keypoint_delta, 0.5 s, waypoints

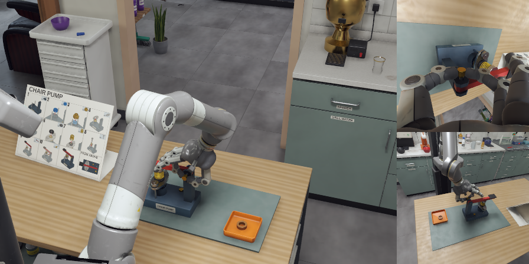R -58 1114 1395, -42 89 16, -83 -45 32, 11, tips 0 -21 158, 30 95 176, 0 14 160, -30 95 177. Camera 1285, 0 55 83, 100 1 0

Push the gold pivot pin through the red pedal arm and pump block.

R502500506491494505510504498t500508496i500500500m500487493r500500500
